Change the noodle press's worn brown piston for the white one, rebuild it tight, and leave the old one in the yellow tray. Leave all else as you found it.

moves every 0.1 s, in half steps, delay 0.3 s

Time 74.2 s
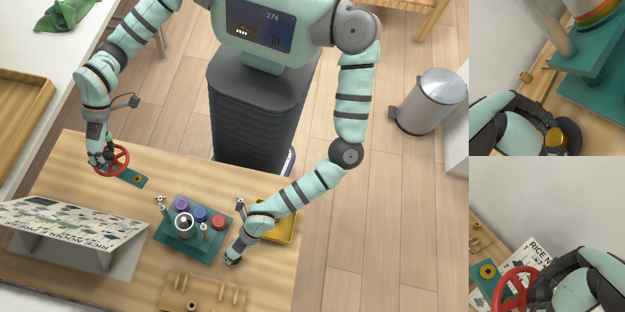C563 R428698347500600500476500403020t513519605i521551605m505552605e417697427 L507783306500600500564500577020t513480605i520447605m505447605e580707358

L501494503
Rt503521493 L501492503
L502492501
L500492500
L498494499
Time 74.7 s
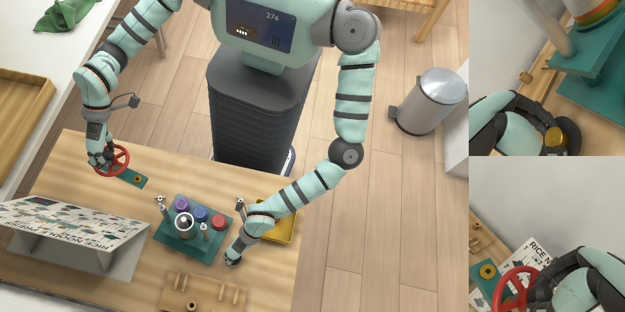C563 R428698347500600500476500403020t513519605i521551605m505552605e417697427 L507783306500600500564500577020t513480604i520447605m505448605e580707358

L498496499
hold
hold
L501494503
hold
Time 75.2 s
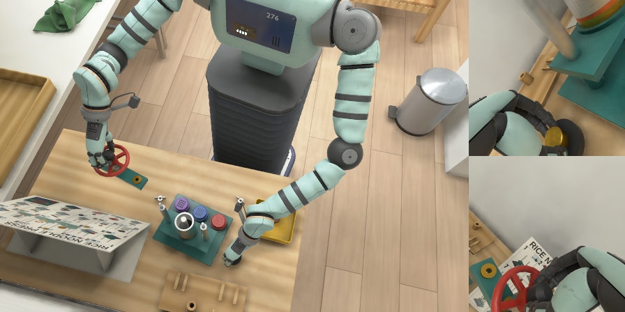C563 R428698347500600500476500403020t514520604i521551605m505552605e417697427 L506783305500600500564500577020t513480604i520447605m505448605e579707358

L501496503
L502498501
Rt501520494 L502498501
L502498501
L501498503
L501498503
hold
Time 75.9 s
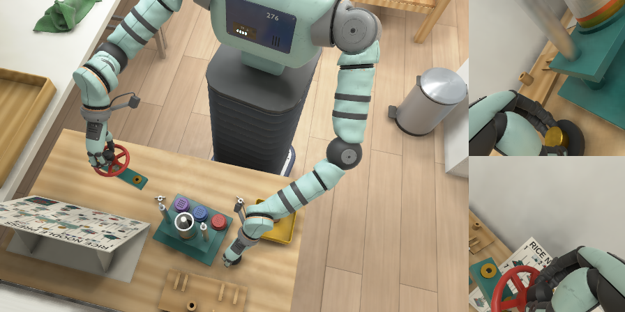C563 R428698347500600500476500403020t514520604i521551605m505552605e417697427 L506783305500600500564500577020t513480604i520447605m505448605e578707358

hold
hold
hold
hold
Rt500521494m500490495
L501496503
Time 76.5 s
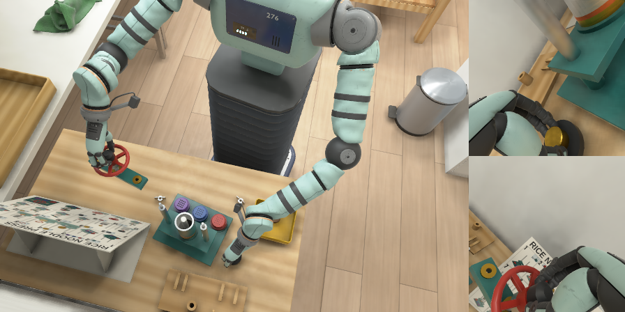C563 R428698347500600500476500403020t514519604i521551605m505552605e417697427 L506783305500600500564500577020t513480604i520447605m505448605e578707358

hold
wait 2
Lt500488497m500506498
Lt500495499i500503499m500503499
Lt500501500i500499500m500499500
hold
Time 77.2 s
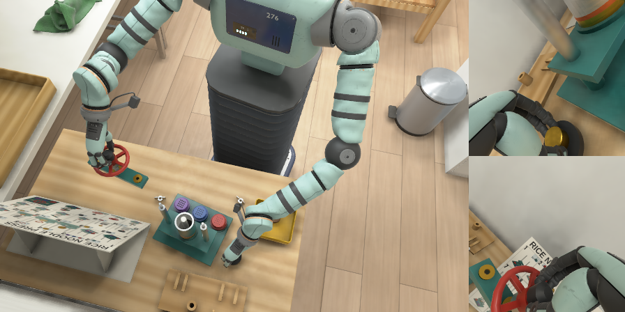C563 R428698347500600500476500403020t513519604i521551605m506553605e417697427 L505783305500600500564500577020t513480604i520447605m505448605e578707358

Lt500501500i500498500m500498500
L502496504t500502500i500498500m500498500
Lt500504500i500495500m500495500
Lt500509500i500489500m500488500
Lt500513500i500484500m500484500
Lt500516500i500482500m500481500
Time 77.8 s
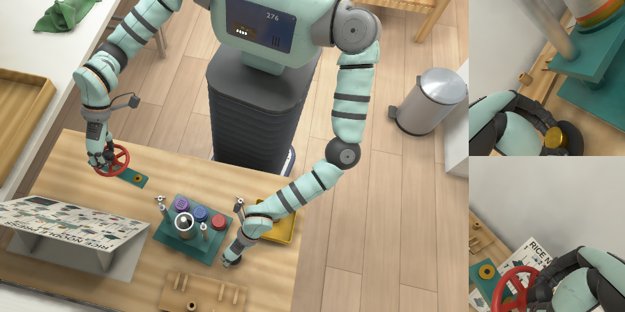C563 R428698347500600500476500403020t513519604i521551605m506553605e417697427 L506783305500600500564500577025t512483604i520444605m505445606e578707358

Lt500517500i500482500m500482500
Li500487500m500486500
Lm500492499
hold
hold
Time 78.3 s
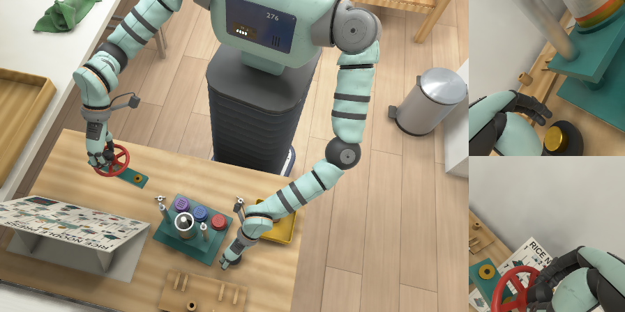C563 R428698347500600500476500403020t513519604i521551605m506553605e417697427 L506783305500600500564500577071t512503605i520420606m505420606e578707358

hold
Lt500499500
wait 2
Rt503521494m499489494
hold
L503494502
L503492502
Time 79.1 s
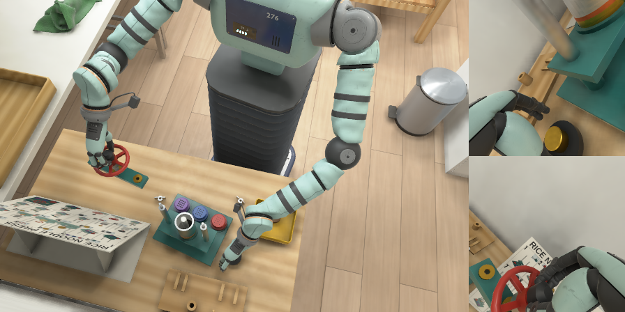C563 R428698347500600500476500403020t513519604i521551605m506553605e417697427 L506783305500600500564500577078t512506604i520415606m505415605e578707358

L503490502
L502488504
L501486503
L502486501
L503488502
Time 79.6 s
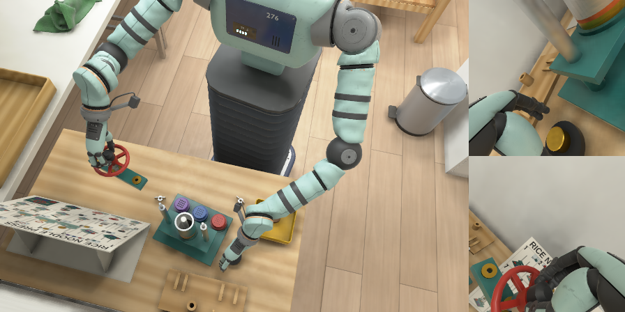C563 R428698347500600500476500403020t514519605i521551605m505552605e417697427 L506782305500600500564500577078t512506604i520415606m505415605e579707358

Rt500521493m500490495 L503492502
hold
hold
hold
hold
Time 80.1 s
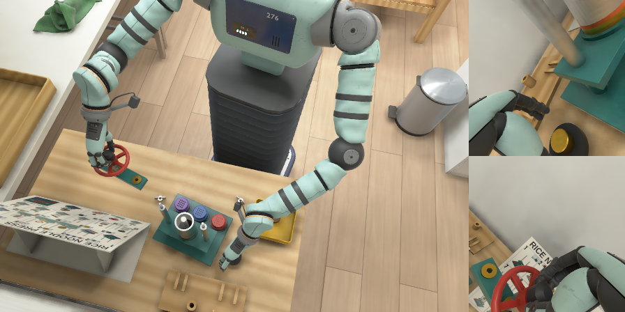C563 R428698347500600500476500403020t514519604i521551605m505552605e417697427 L506780305500600500564500577078t512506604i520415606m505415605e579706357

hold
L502512504t500495500i500503499m500505500
L502528504500498500500m500506500
L502528504t500495500i500503499
L502516504t500495500i500505500m500505500
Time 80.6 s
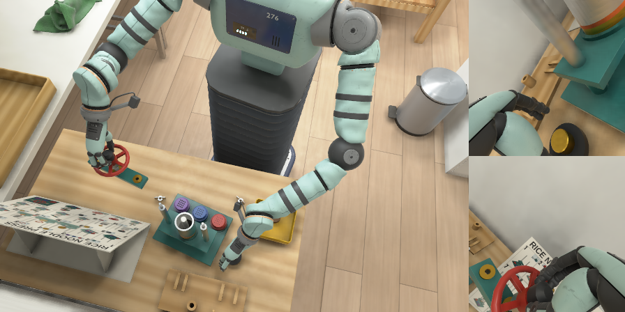C563 R428698347500600500476500403020t513519604i521551605m505552605e417697427 L506781305500600500564500577078t512506604i520416606m505415605e579706357

L501506503t500495500i500507500m500505500
Lt500495500i500507500m500505500
Lt500495500i500506500m500505500
Lt500495500i500506500m500505500
Lt500495500i500506500m500505500
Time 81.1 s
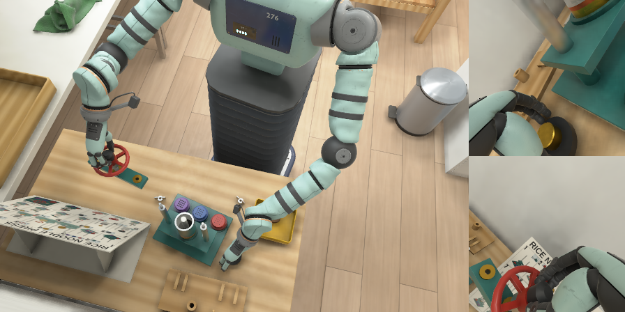C563 R428698347500600500476500403020t513519604i521551605m505552605e417697427 L505787305500600500563500578060t513497605i520424605m505424605e576708359

Lt500496500i500506500m500505500
Lt500501500i500501500m500505500
Lt500496500i500502500m500501500
Lt501488500i499504500m500503500
Lt501481498i499507500m500505499
Li499508499m500507498
L503496502t501483498i499510499m500509498
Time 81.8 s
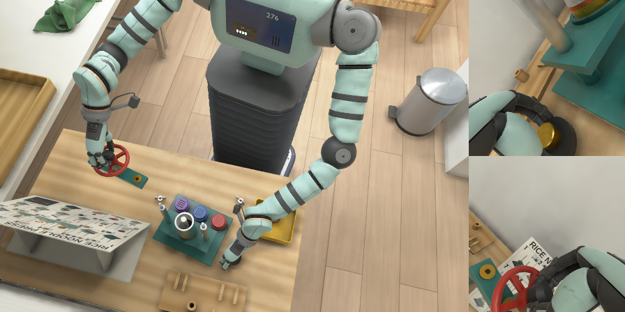C563 R428698347500600500476500403020t513519604i521551605m505552605e417697427 L506787305500600500563500578050t513494605i520431605m505431605e575708359

hold
Lt500483498
hold
hold
L502492504
L502486504
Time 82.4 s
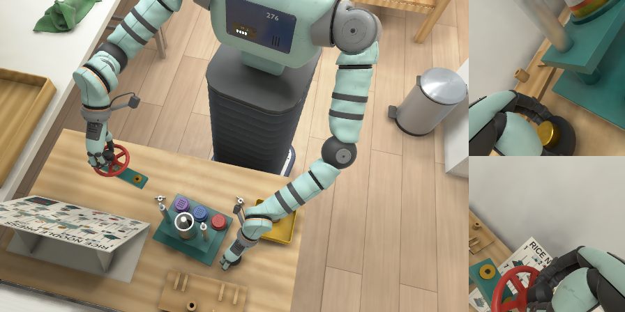C563 R428698347500600500476500403020t513519604i521551605m505552605e417697427 L506787305500600500563500578048t513491605i520431605m505431605e576708359

L501480503
L502476501
L501464503
L499450502
L487434494
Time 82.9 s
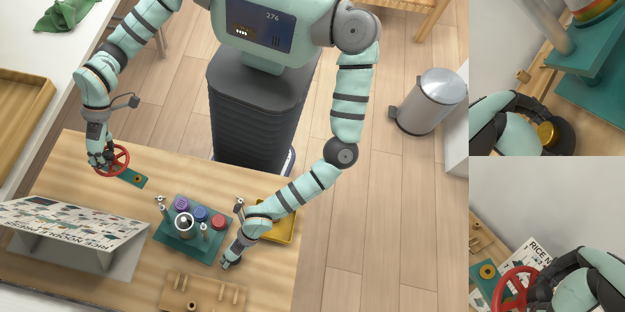C563 R428698347500600500476500403020t513519604i521551605m505552605e417697427 L506784305500600500563500578048t513491605i520431605m505431605e577708359

L476420486e492464473
L462412484e477458470
L455406481e466458472
L448404481e456458475
L442406485e449456479
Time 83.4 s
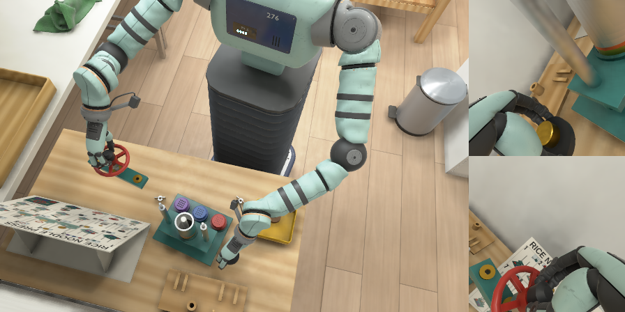C563 R428697347500600500476500403020t513519604i521551605m505552605e417697427 L502770303500600500563500578047t512491605i520432605m505431605e580703355

L440408493
L440408500
L438412513
L436420529
L447434553
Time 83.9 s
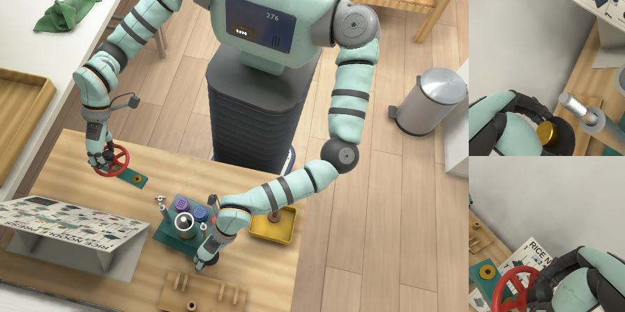C563 R428698347500600500476500403020t513519604i521551605m505552605e417697427 L486744298500600500563500578047t512491605i520432605m505431605e566689348

L459452574
L478472575
L493488568
L502496550
L505500532e503502499
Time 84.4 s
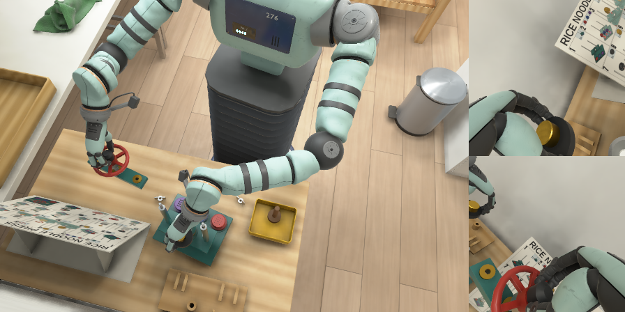C563 R427698347500600500476500403020t513519604i521551605m505552605e417697427 L470727311500600500563500578047t512491605i520432605m505431605e558685348

L505500518
hold
hold
hold
hold
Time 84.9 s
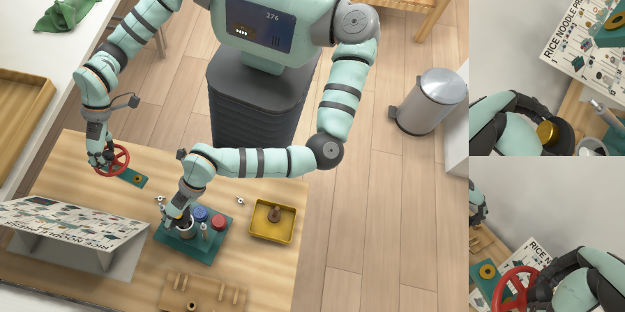C563 R428698347500600500476500403020t513519604i521551605m505552605e417697427 L470727320500600500563500578047t512491605i520432605m505431605e559686348

hold
L504512505
L505530511
L504536512
L505536511499500502500
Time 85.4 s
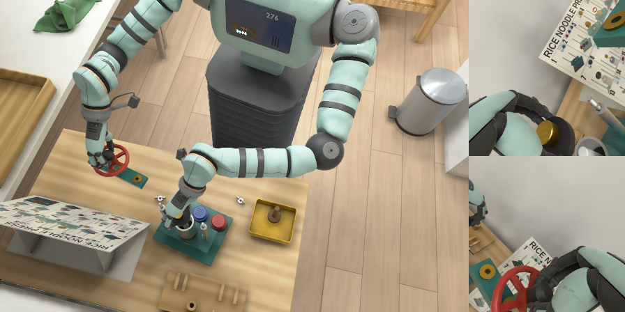C563 R428698347500600500476500403020t513519604i521551605m505552605e417697427 L470727320500600500563500578047t512491605i520432605m505431605e559686348

L505534506
L505526503
L503518502
L503510502
L503502502
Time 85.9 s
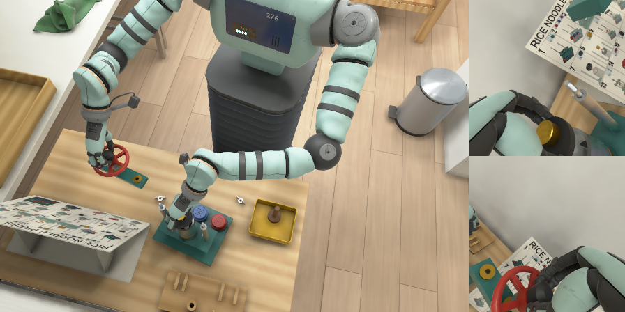C563 R428698347500600500476500403020t513519604i521551605m505552605e417697427 L470738322500600500563500578047t512491605i520432605m505431605e560691350

hold
hold
L502504504
L502510504
L503510502
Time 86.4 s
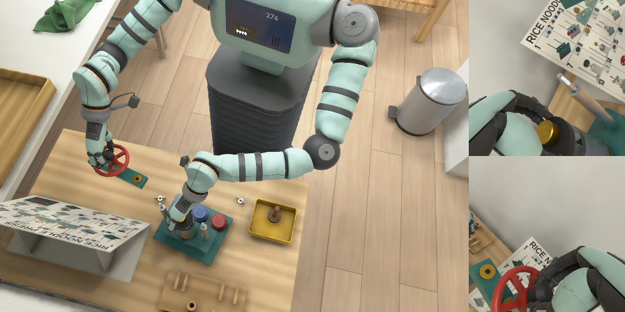C563 R428698347500600500476500403020t513519604i521551605m505552605e417697427 L470741322500600500563500578047t512491605i520432605m505431605e560693351

L503508502
L503506502
L503506502
L503506502
L505504503
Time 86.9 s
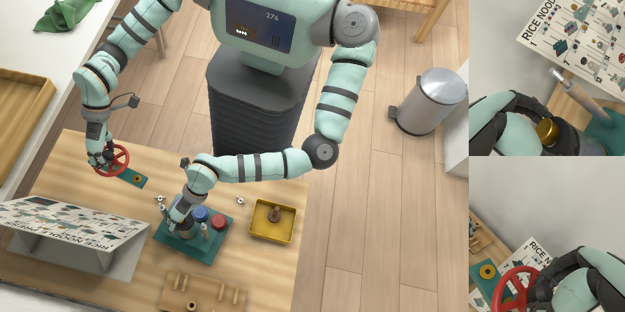C563 R428698347500600500476500403020t513519604i521551605m505552605e417697427 L470744322500600500563500578047t512491605i520432605m505431605e559694352

L503506502
L503508502
Rt502521494
hold
hold
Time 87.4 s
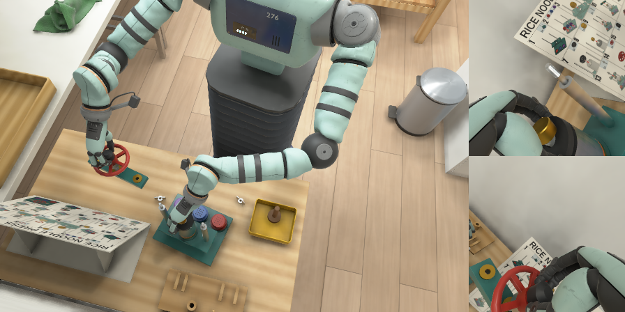C563 R428697347500600500476500403020t513519604i521551605m505552605e417697427 L470745322499600499563501578047t512491605i520432605m505431605e559695353

hold
hold
L502496504499500497500
L502490504497500493500
L502490501
L502494501
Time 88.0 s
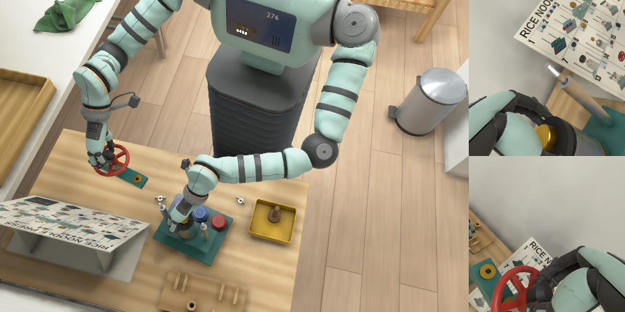C563 R428697347500600500476500403020t513519604i521551605m505552605e417697427 L470746322499600499563501578047t512491605i520432605m505431605e559695353

L505496503
L508498503
L507498505
L503498507
L499498504
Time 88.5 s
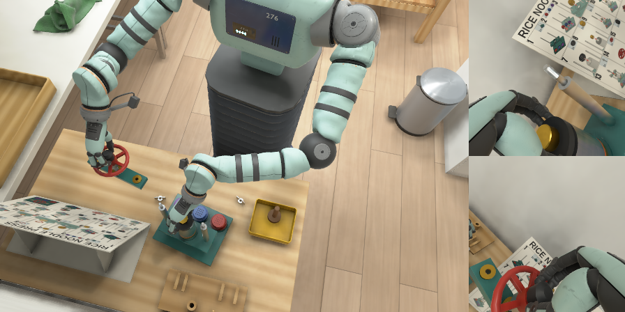C563 R428698347500600500476500403020t513519604i521551605m505552605e417697427 L470745322502600498563500578047t512491605i520432605m505431605e558694353

L499498502
L502498501
L504498498
L506500499
L505500503
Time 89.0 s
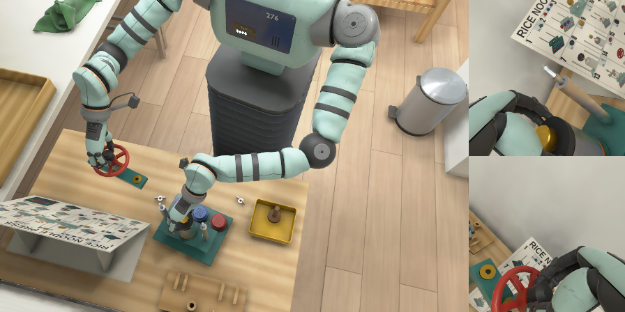C563 R428698347500600500476500403020t513519604i521551605m505552605e417697427 L470746322502600498563500578047t512491605i520432605m505431605e558695353

L505500503
L503500502
hold
hold
hold
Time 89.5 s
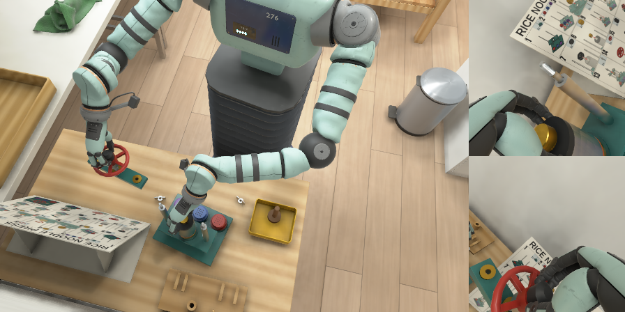C563 R428697347500600500476500403020t513519604i521551605m505552605e417697427 L470747322502600498563500578047t512491605i520432605m505431605e558695353

Lt501487499i499506500m500506500
Rt502520494m500491496 Lt500496500i500502500m500502500
Rt502519495 Lt500501500i500499500m500499500
Ri497490496 Lt500501500i500499500
Rt501518495m499492496 Lt500502500i500498500m500498500
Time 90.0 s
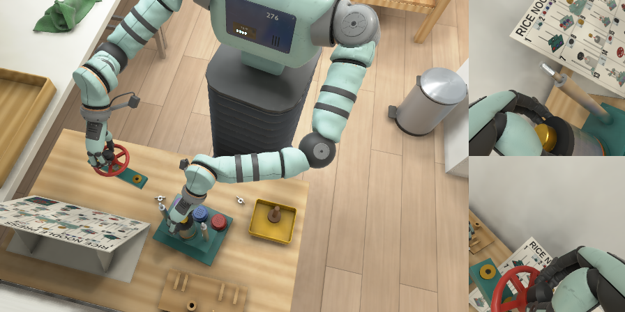C563 R428698347500600500476500403020t513519604i521551605m505552605e417697427 L470747322502600498563500578048t512492605i520432605m505430605e558695353

Lt500502500i500498500m500498500
Lt500505500i500494500m500494500
Lt500510500i500489500m500489500
Lt500508500i500490500m501491500
hold
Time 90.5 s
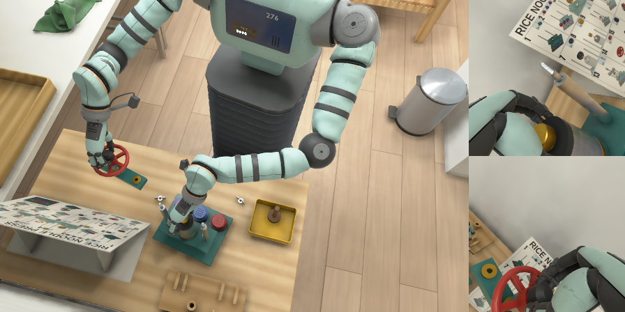C563 R428698347500600500476500403020t514519604i519552605m505552605e417697427 L470747322502600498563500578053t512495605i520429605m505428605e558695353

Lt501501500
Ri499491497
L503492502
R506492502 L503474502
R510492500 L508454506
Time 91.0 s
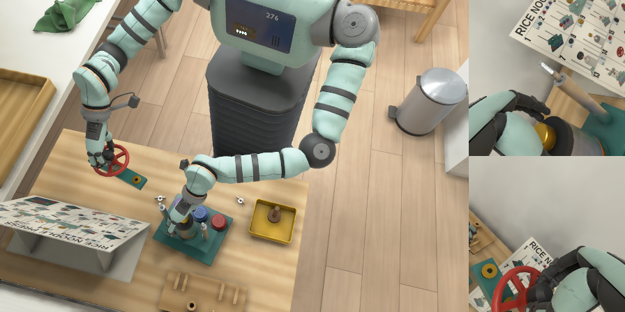C563 R428698347500600500476500403020t514519604i520552605m505552605e417697427 L470747322502600498563500578072t513503605i520419606m506418605e558695353

R518490495 L525442524500502500500e527482482
R526490491t500517496i498490497 L544440542497504501500e548488479
R536490483 L561448559496504502500e563500485
R547490477 L574458565495506504500
R554490471 L585458549494510505500
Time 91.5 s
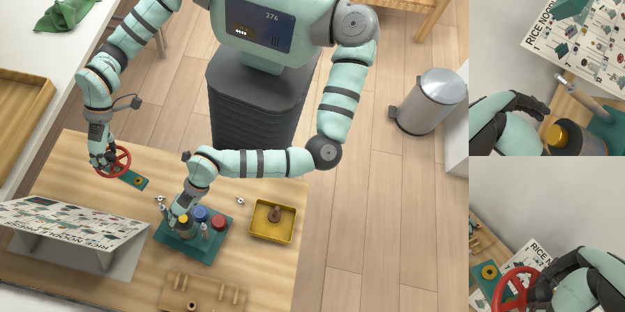C563 R429698346500600500476500403020t514519604i520552605m505553605e418697426 L473737325502600497564501577072t513503605i520419605m506418605e561693351

R560492469499498502500e535498459 L593458527492512509500
R564492466 L594458504491514513500
R568490464 L588462488493514514500
R568490464501498503500 L571470485494512513500
R567492466 L550476488494510508500
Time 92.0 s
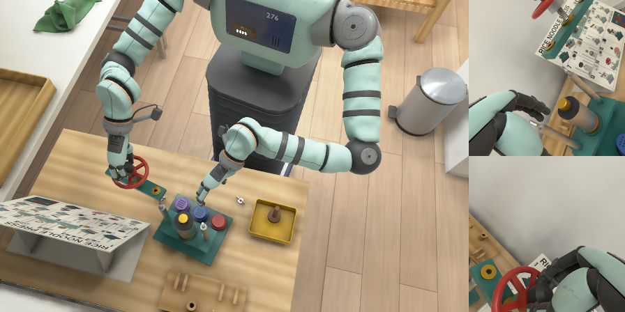C563 R443698338499600500477500403020t513519605i520552606m505553605e424697418 L494726337495599490570511571072t513503605i520418605m506418605e584693348

R563498468 L525486495
R558502469498498499500
R550512473 L499496504500500500500
R544518479
R535516485499498502500
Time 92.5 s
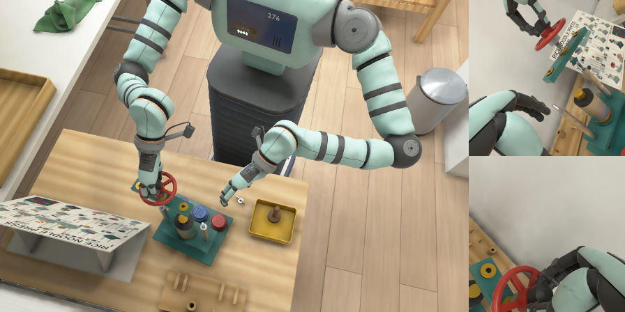C563 R461698327498600500477500403020t513519605i520552606m505552605e435694407 L508720333486598486574520564072t513503605i520418605m506418605e605687351

R524510490
R515506496
R507502500
R503498502
hold
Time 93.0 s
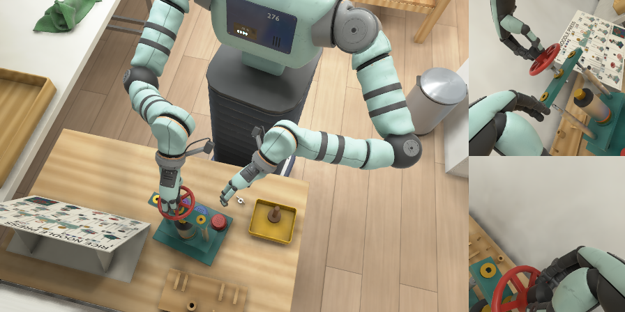C563 R471704322497600500479500402020t513519605i520552606m505552605e442693402 L508720333485598487574520564072t513503605i520418605m506418605e606687351

hold
hold
hold
R497490505 L498498503
R495490507
hold
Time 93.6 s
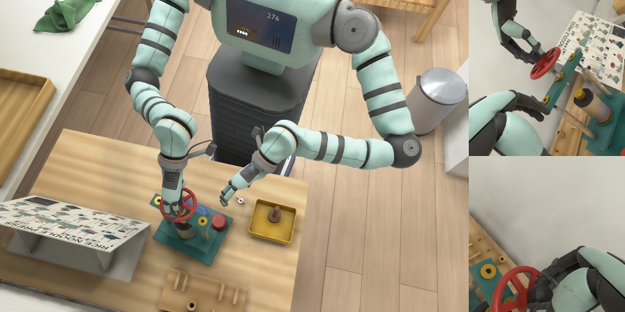C563 R472706321498600500479500402020t513519605i520552606m505552605e443694402 L508720333485598487574520564072t513503605i520418605m506418605e606687351

hold
hold
hold
hold
hold
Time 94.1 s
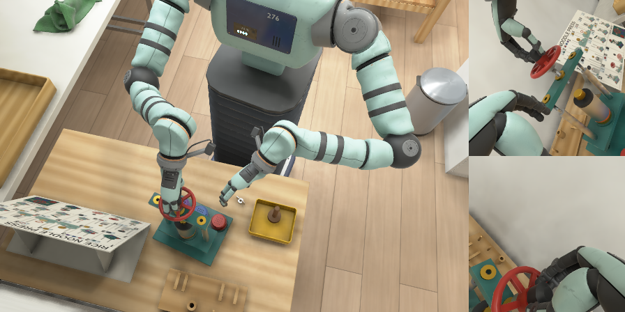C563 R471705322498600500479500402020t513519605i520552606m505553605e443694402 L507720333485598487574520564072t513503605i520418605m506418605e605688351

Rt500518495m500493497
hold
hold
hold
hold
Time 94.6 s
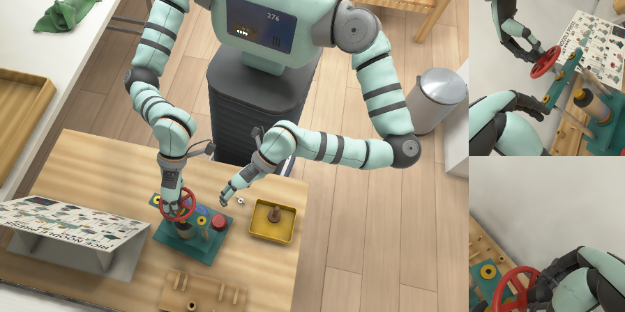C563 R471705322498600500479500402020t513519605i520552606m505553605e443694402 L507720333485598487574520564072t513503605i520418605m506418605e605688351

hold
R499492504500502500500
R501494503
R501494503500502500500
R501494503500504500500t502517495
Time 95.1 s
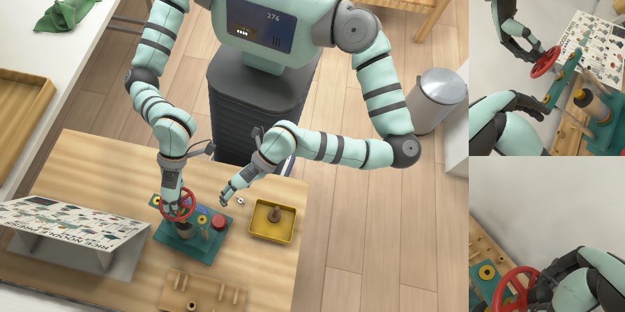C563 R471705322498600500479500402020t512519605i520552606m505553605e443694402 L507720333485598487574520564072t513503605i520418605m506418605e605688351

hold
R502494504498502499500
hold
R499494504
R499496504
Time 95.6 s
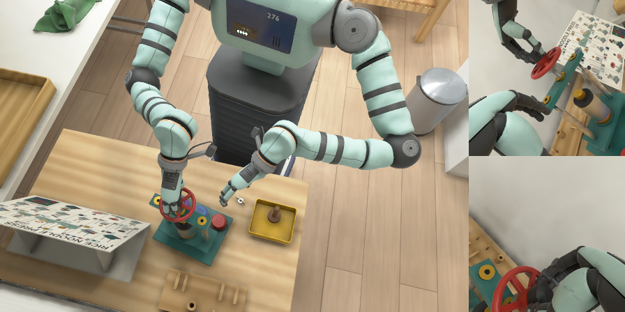C563 R471706321498600500476500403020t512519604i520552606m505553605e443694402 L507720333485598487574520564072t513503605i520418605m506418605e605688351

hold
R499494504
R501496506
R501498506
R499496504
